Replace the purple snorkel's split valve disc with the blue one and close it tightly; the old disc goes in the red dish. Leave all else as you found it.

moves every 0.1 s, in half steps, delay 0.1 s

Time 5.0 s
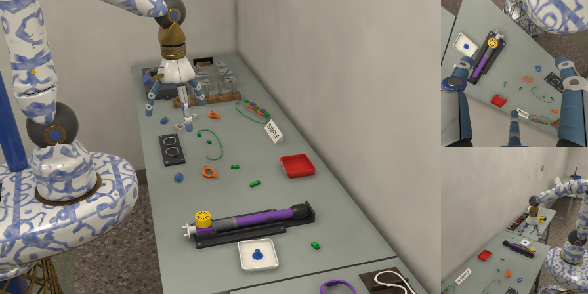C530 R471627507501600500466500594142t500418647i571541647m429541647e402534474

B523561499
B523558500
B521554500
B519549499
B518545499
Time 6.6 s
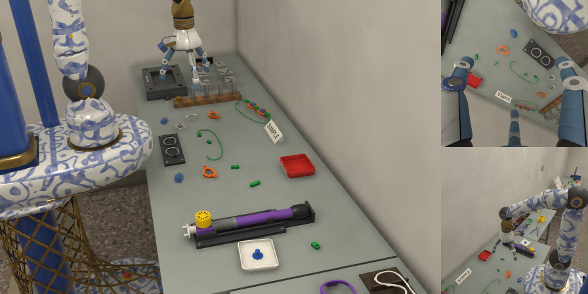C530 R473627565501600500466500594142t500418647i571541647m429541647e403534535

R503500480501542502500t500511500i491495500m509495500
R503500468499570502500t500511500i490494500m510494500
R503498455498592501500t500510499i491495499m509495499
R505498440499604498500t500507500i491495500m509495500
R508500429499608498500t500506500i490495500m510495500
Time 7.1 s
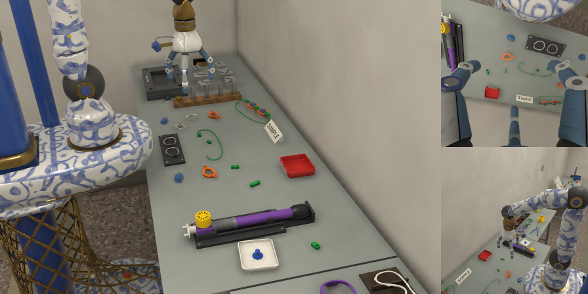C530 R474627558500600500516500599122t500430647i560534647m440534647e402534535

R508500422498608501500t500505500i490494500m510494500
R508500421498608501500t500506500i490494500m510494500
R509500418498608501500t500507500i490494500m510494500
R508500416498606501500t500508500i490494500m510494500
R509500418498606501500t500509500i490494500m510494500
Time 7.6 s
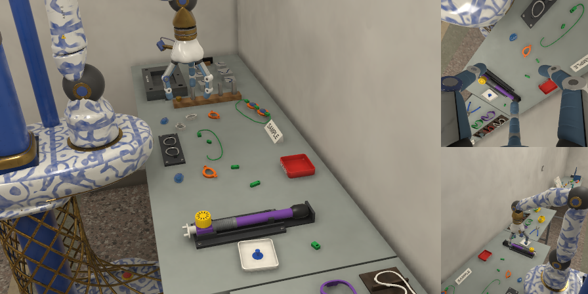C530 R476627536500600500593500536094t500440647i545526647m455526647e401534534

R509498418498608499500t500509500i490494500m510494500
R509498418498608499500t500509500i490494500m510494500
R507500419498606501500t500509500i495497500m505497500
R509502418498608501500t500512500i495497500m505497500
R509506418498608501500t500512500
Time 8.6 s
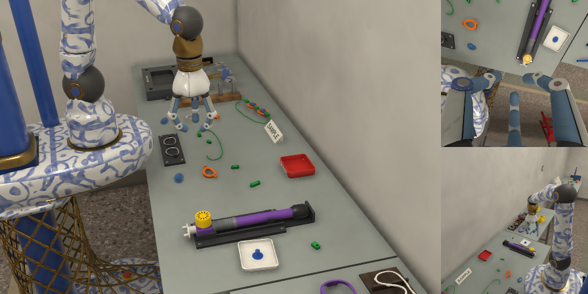C530 R481632492500600501486501401038t500468645i521512644m479512644e418535530

R505566455498608499500t500499501
R504574463498608499500i507504502
R502578472498608501500m497502501
R502580479498608501500
R502580485498608501500
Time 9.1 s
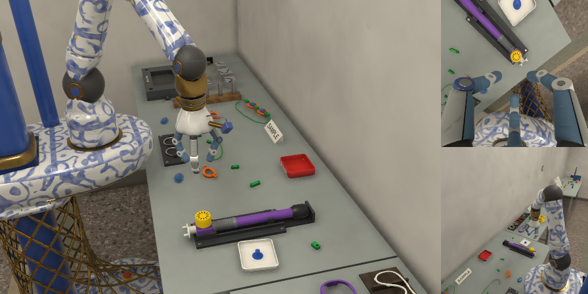C530 R482651479500600501408500462050t500467646i529516646m472516646e435541525

R501580489498608499500
R500578492498608499500
R501568496498606501500e556538498
R499558498498600501500e556542513
R499544498498578501500e556542527
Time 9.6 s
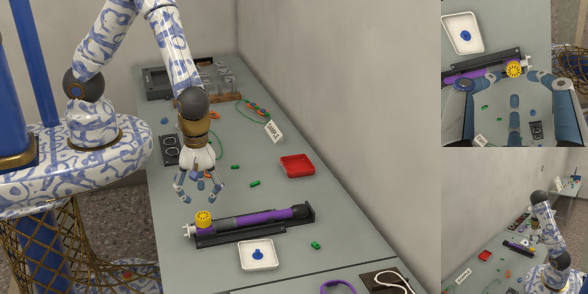C530 R482673476500600501420499560051t500467647i529517647m471517646e453551523

R500532500498552501500e546538528
R500524500499526498500e530526518
R498518501e519516507
R498510501500500500500e509508503
R501502502e502502501
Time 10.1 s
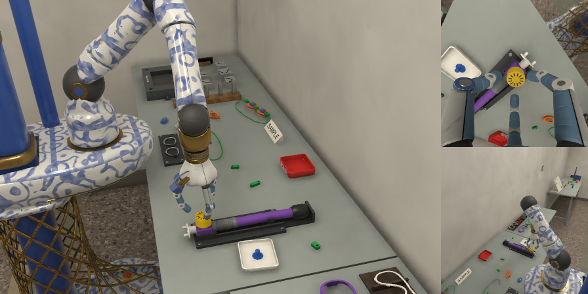C530 R482682476500600500453500588051t500467647i529517647m471517646e464560529

Re498500501
hold
R500500500
hold
hold
R502520508500514500500e517516509
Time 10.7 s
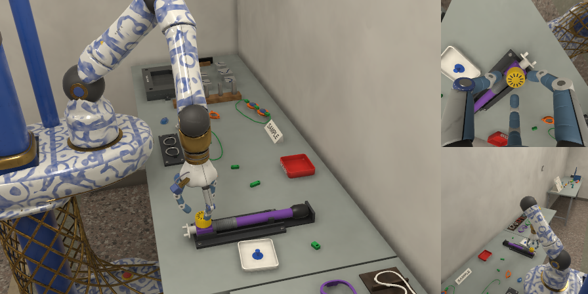C530 R482682476500600500453500588051t500467647i529517647m471517646e464560529

R505538515500526500500e533532519
R503538512498518501500
R501528504t500503500i498499500m502499500
R500518500t500505500i496498500m504498500
R500510500
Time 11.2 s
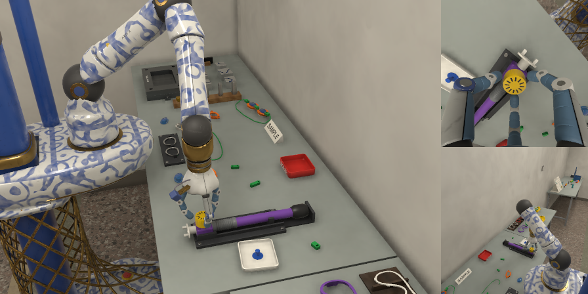C530 R483690478500600500464500593049t500468647i528516647m472516646e470566531

R500504500t500505500i496498500m504498500
Rt500505500i496498500m504497500
Rt500505500i496497500m504497500
Rt500499500i500499500m504497500
Rt500509496i488493495m511494495
R500500500500492500500t500519491i477486487m522487487
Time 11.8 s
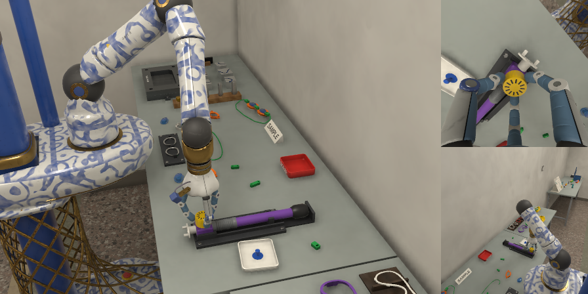C530 R483691478500600500464500593039t500473647i525514647m477513647e470567530

R500500500500482500500t500521491i475486487m523487487
R500500500500476500500t500519492i478487488m521489489
R500500500502472499500t500521491i476485487m525488487
R501498502502464499500t500523489i475482484m529487483
R501498502500454500500t500525488i474479482m533487481
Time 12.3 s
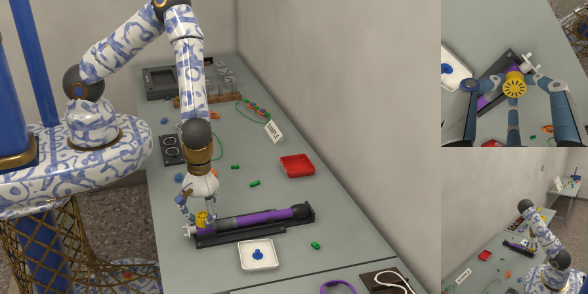C530 R483691478500600500446500584035t500475646i520516646m476510646e469566528

R501498502500438500500
R501498502500422500500m534488481
R500500500502406499500t500522490i476481485m530488484
R500500500502392499500
R500498500500388500500t500524488i472481482m531486481
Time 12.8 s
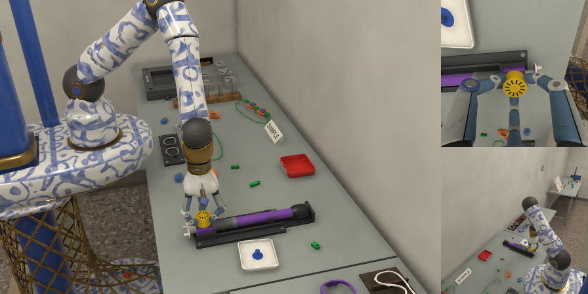C530 R483691478500600500404500527035t500475646i523513646m478512646e466563523

R500498500500388500500i471481481m531485481
R500498500502388499500
R500498500502388499500
R500498500500388500500
R501500502500388500500
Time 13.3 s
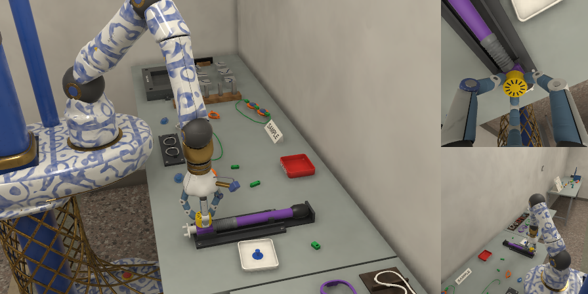C530 R483691478500600500431500428035t500475646i523513646m478513646e460559514

R501498502502390499500e472492462
R500498500502390499500
R502500499502388499500
R502500501502390499500
R502498501502388499500
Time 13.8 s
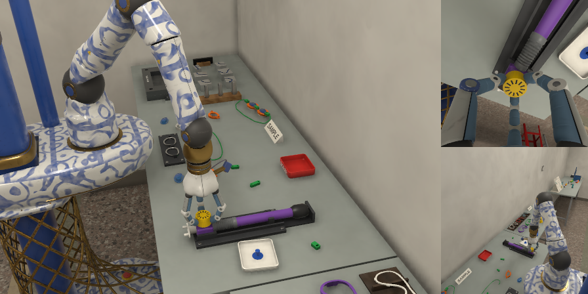C530 R483691478500600500530500405035t500475646i523513646m478513646e454558505

R502498501500388500500
R502498501500390500500
R502500501502388499500
R502500501502388499500
R502500501502388499500
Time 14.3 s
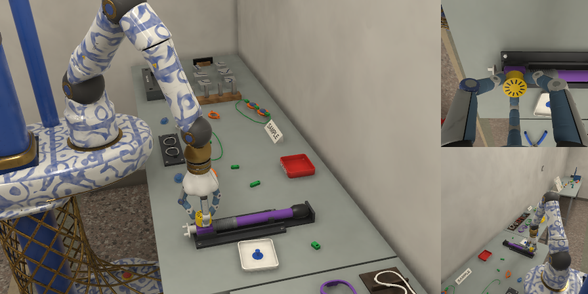C530 R483691478500600500598500481035t500475646i523513646m478512646e448557498

R502500501502388499500i470483481
R503500503500390500500
R503500503500390500500
R503500503502388499500
R501500502502388499500
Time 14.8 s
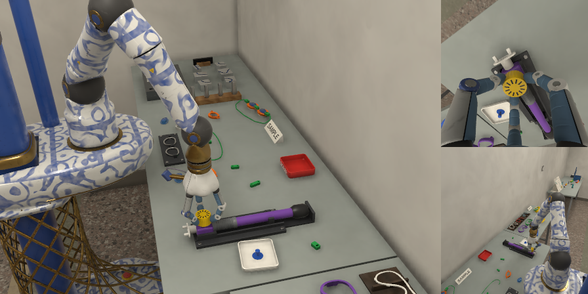C530 R483691478500600500563501577035t500475646i523513646m478512646e442559490

R501500502502390499500e470514463
R501500504502388499500
R501500504502388499500
R501500504500388500500
R501498502501390498500
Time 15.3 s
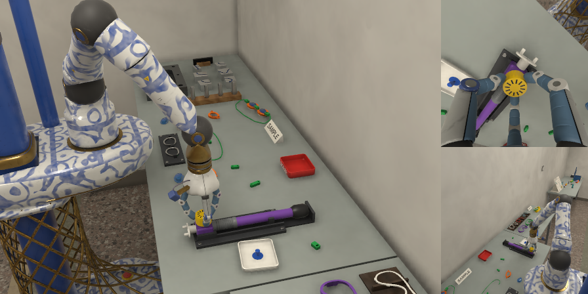C530 R483690478499600500462500592035t500475646i523513646m479513646e435563480

R501498502502404499500
R501500502500420500500
R501502502500444500500e484516480
R501500502502466499500
R501500502502484499500
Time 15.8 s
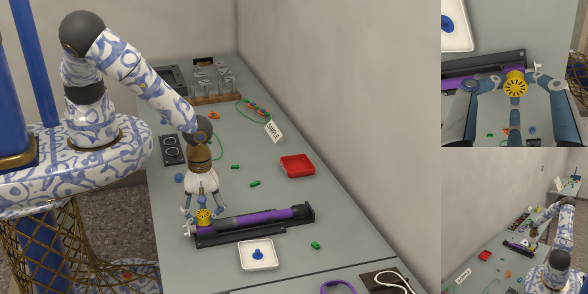C530 R483690478500600499409500542035t500476646i523513646m479513646e429567474

hold
hold
R498500501t500518492i476486487m523487487
R496500499500504500500t500506498i491495497m508495497
R496500499500512500500t500499500i500500501m500501500
R498500501500524500500t500499500i501501500m499501500
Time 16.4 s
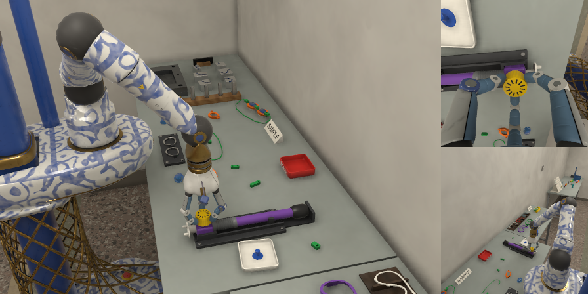C530 R483690478500600500408500538036t500475646i524513646m478513646e428568473

R500500500500560500500t500499500i501501500m499501500
R500500500500596500500t500499499i501501499m499501499
R500500500500612500500t500495500i504503500m495502500
R498500501500616500500t500494500i504503500m494502500
R498500501500614500500i502502500
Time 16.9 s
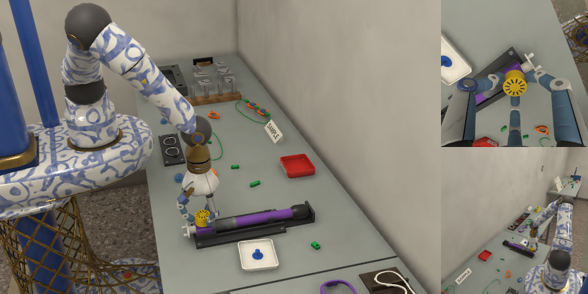C530 R483690478500600500451500587043t500471646i527515646m476515646e433564478

R500500500501614502500
R500500500501614502500
R502498499498614501500
R500498500498614501500
R500500500501614502500
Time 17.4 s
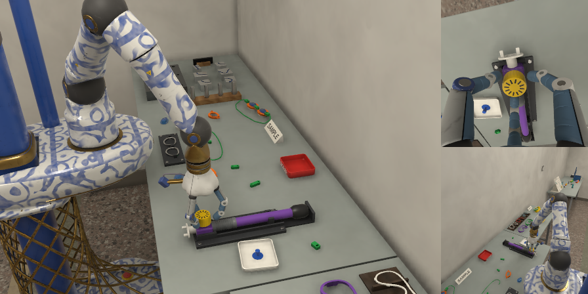C530 R483690478500600500556500583051t500467646i529517646m471517646e440559488

R500500500501614502500e519494523
R500500500500614500500
R498500501500614500500
R500500500498612501500
R502500499499612502500
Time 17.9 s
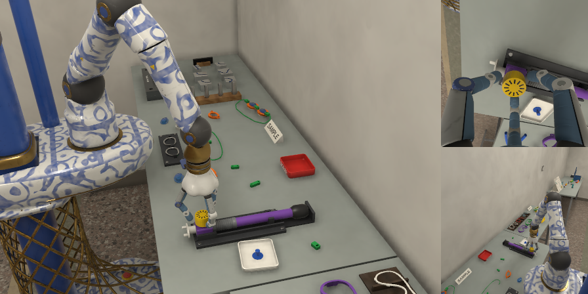C530 R483690478500600500599500488051t500467646i529517646m471517646e446557495

R501500502500614500500
R500500500500614500500
R498498501498612501500
R500500500498614501500
R500500500500612500500
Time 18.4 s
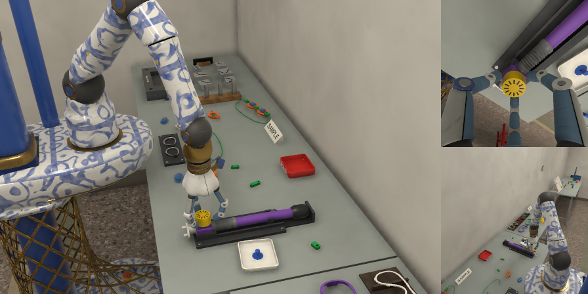C530 R483690478500600500535500406051t500467646i529517646m471517646e452557505

R500500500500612500500
R500500500498614501500e521504527
R500500500498614501500
R500500500500614500500
R500500500500612500500
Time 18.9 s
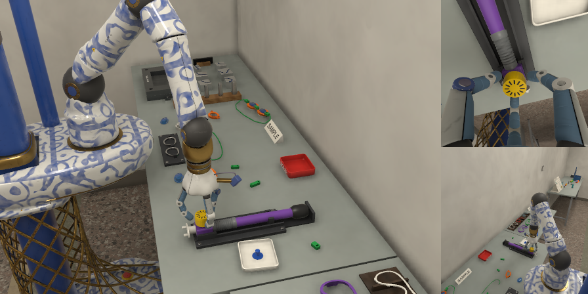C530 R483690478500600500432500427051t500467646i529517646m471517646e458558512

R500498500498614501500
R500500500499614502500
R501500502500610500500t500502500i498499500m502499500
R500500500500596500500t500504500i496498500m504498500
R500500500498576501500
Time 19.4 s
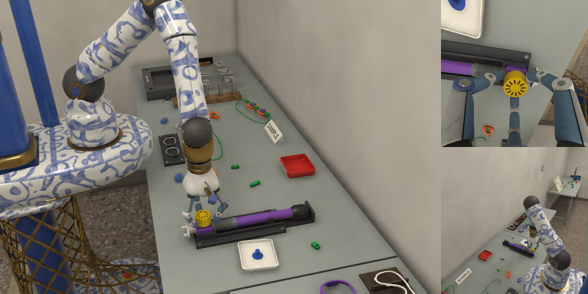C530 R483690478500600500403500526051t500467646i529517646m471517646e465562522

R500500500498542501500t500504500i496498500m503498500
R500500500500506500500t500504500i496498500m503498500
R500500500500454500500t500504500i496497500m503498500
R500498500500410500500t500504500i501500500m503498500
R500498500502390499500t500499500m504498500e474482462
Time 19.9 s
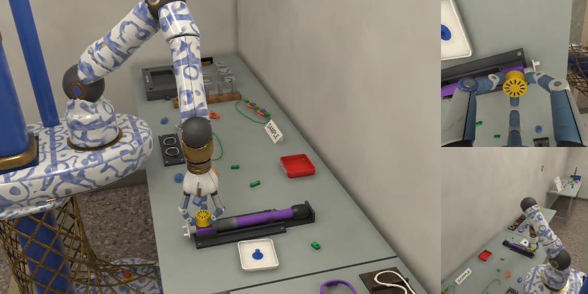C530 R483691478500600500411500545040t500473646i524515647m476514646e466563524

R500500500502386499500t500505498i492495497m507497498
R498498501500386500500t500514494i478487490m518491491
R500498500500384500500t500523489i469482482m528485483
R500500500502384499500t500524488i468481480m531484481
R500498500502386499500
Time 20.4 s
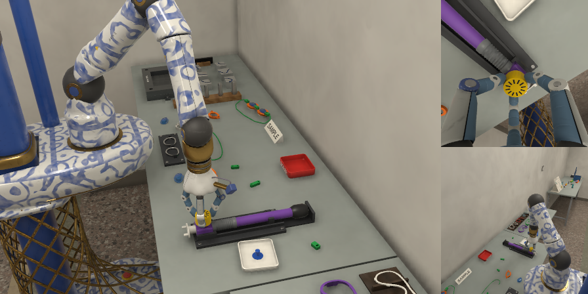C530 R483690478500600500418500443036t500475645i523514646m477511646e460559515

R500498500500386500500m530486482
R500498500500384500500
R500498500502386499500t500522489
R500500500502386499500e472496460
R500500500502384499500
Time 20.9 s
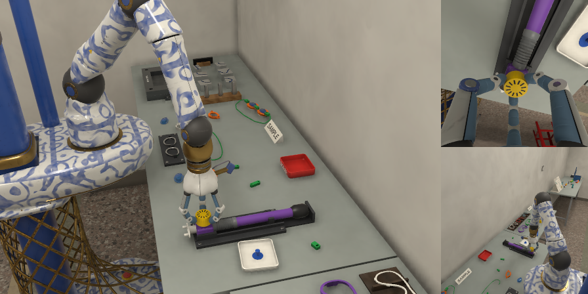C530 R483690478500600500514500401035t500476645i523515646m477511645e454557507

R502498499502384499500
R502498501502386499500
R501500502500386500500m531487481
R501500502500386500500
R502500501502386499500
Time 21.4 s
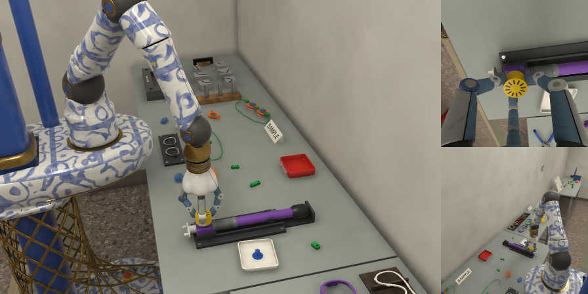C530 R483690478500600500595500469035t500476645i522514646m477510645e447557498

R502498501502386499500m532488482
R501498502500386500500
R501500502500384500500
R501500502502384499500
R499500502502386499500
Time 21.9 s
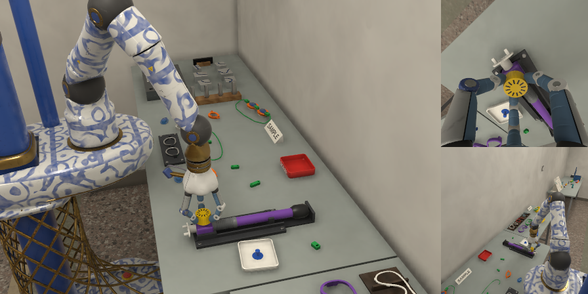C530 R483690478500600499570500571035t500476645i523513646m478511645e441558489

R499500502500386500500
R499500502500386500500
R498500501502386499500e470520461
R498500501502386499500
R498498501502388499500
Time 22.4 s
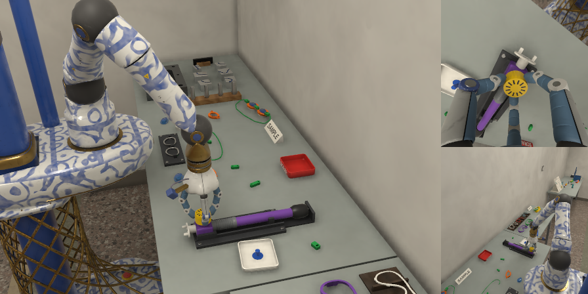C530 R483690478500600500468500595035t500476645i523513646m478512646e434562480

R498498501500396500500
R500498500499410498500
R500496500502446499500
R498492501
hold
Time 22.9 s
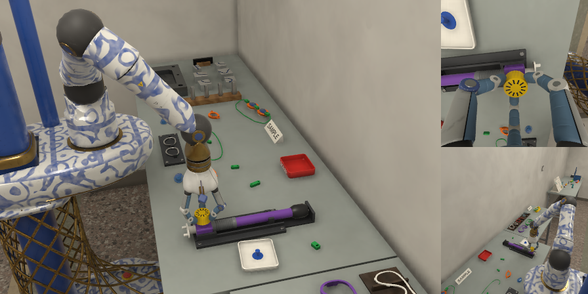C530 R483689478500600500407500538035t500476645i524513646m478512646e428566474

Ri467483480m530486482
hold
hold
hold
R500478500
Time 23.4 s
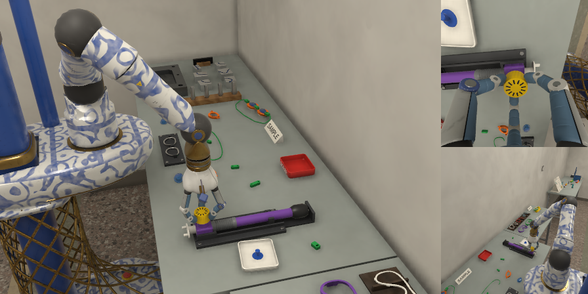C530 R482689478500600500407500538035t500476645i523513646m478512646e428566474

R501458504
R498460521500494500500e484476515
R498472542500488500500e492480517
R496484572500480500500e507478525
R495496595500472500500e523480529
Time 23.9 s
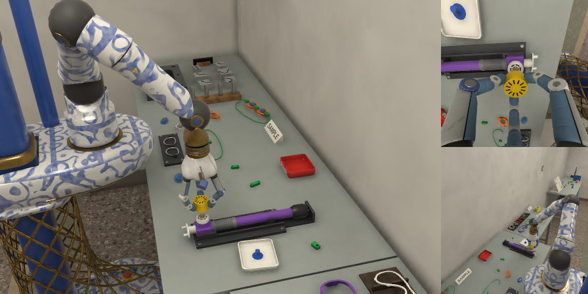C530 R482681483500600500406500534035t500476645i523513646m478512646e425561477

R494514600500468500500e538492524
R494534593500468500500e551508518
R496560572502468499500e565530508
R498578549502470501500t500522490i467484479e573546499
R497572526502478501500e561546494
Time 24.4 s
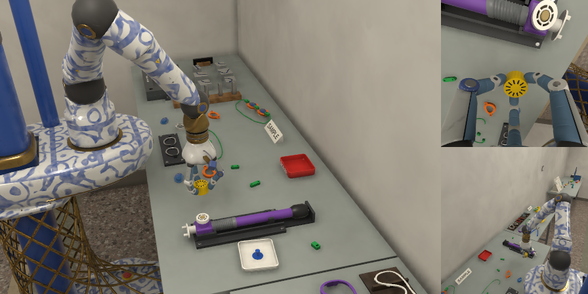C530 R481688507500600499400500505035t500476645i523513646m478512646e437561483

R497558511500486500500e544540493
R499536502499492498500
R500520500
R500510500
R499506498t500516493i474487486m524489488
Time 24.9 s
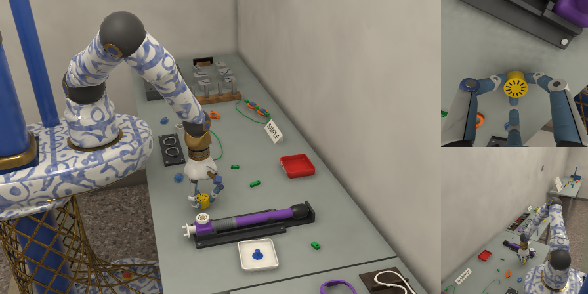C530 R481702511500600500400500492035t500476645i523514646m478512646e448570482

Rt500506498i490495497m509496497
R500502500500502500500t500499500i500500501m499500500
Rt500499500i501500500m499501500
Rt500499500i501501500m499501500
Rt500498499i501501499m499501499
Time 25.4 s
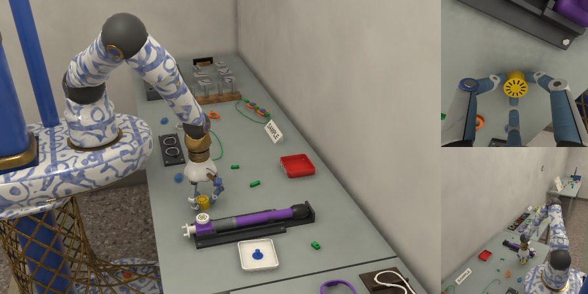C530 R481703511500600500400500493039t500474646i525515647m475513646e448571482

Rt500495500i503502499m496502500
Rt500494500i504502499m496504500
Rt500495501i503501500m497503501
R500496500t500497501
R500480500
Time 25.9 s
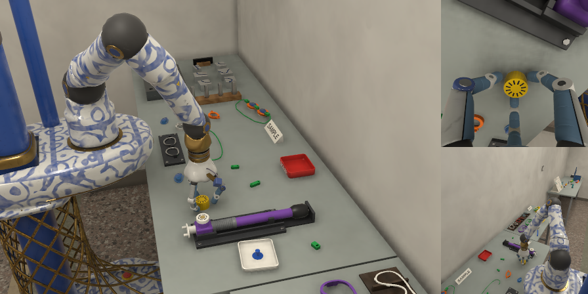C530 R481703511500600500400500493050t500468646i529517646m472516646e448571482

R501460498t500501500i498499500m502499500
R501444481t500502500i497498499m504498499
R503436460t500510498i487492496m513493496
R503444426500502500500t500500501i500499500m501500500
R505460398t500507498i491495497m509495497e427498463
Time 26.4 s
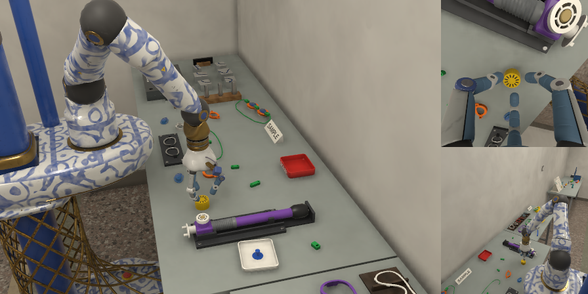C530 R481690504500600500400500493036t500472645i522513645m478513645e439563482

R504478394500502500500t500497501i504503502m495503502e440514459
R504490407i503502502
R503496432500502500500
R501500456500504500500
R501500475
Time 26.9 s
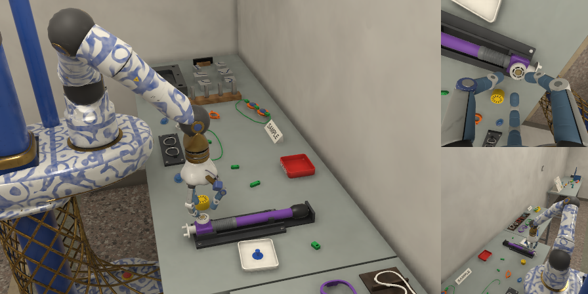C530 R482685481500600501400500495043t500470646i525515647m475515646e424565473

R502500487
hold
hold
hold
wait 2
R500516500
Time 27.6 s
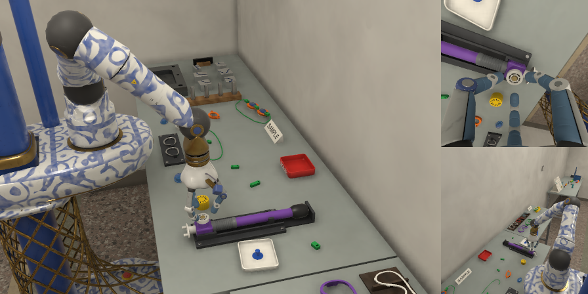C530 R482685478500600500400500496043t500470646i525515647m474515646e424566472

R498532501t500502500i497498500m502499500
R500528500t500505500i496497500m504498500
R500518500498502501500i495497500
Rt500505500i495497500m504498500
R500502500500500500500t500504500i495497500m504497500
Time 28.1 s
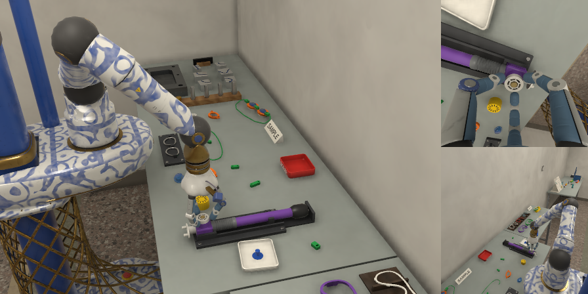C530 R482691478500600500400500497036t500474646i522513647m477514646e427569471

Rt500504500i495497500m504497500
Rt500499500i500500499m504497500
R500496500t500502499i497498498m502499499
R500480500t500507498i491495496m507496497
R501462496t500510496i488493495m509495495
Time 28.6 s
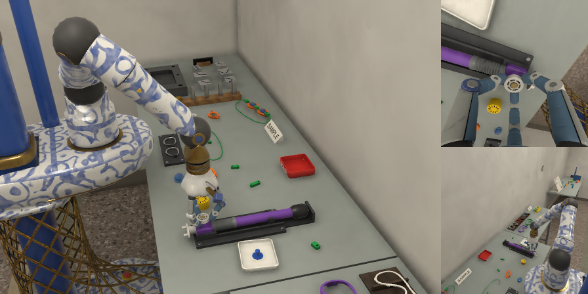C530 R482691478500600500400500497031t500475647i520511647m480511647e427569471

R505464475500504500500t500509497
R509476447500510500500i490494496m509495496e479510485
R517492416500516500500e474540462
R519508396500522500500e480558454
R518540407500526500500t500509496i488493494m510494495e501564460
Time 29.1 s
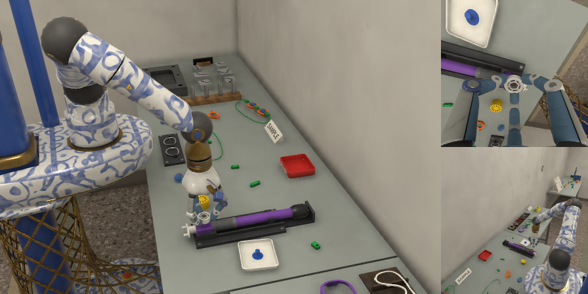C530 R484684467500600500400500504028t500477646i518511647m481511646e421571468

R512566430498526501500t500510496i487492494m512493495e520564469
R507574460498520501500t500511496i486491493m513492494
R504566484498512499500
R501546496498506499500
R500524500t500511495m513493494
